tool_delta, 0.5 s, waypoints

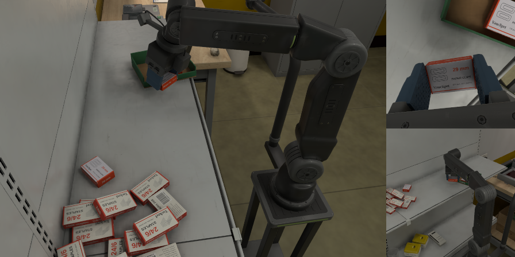R -65 412 634, -25 95 18, 59 0 81, 55. Camera 474, 1 68 74, 100 -2 0

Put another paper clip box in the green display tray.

R562580522484505545490
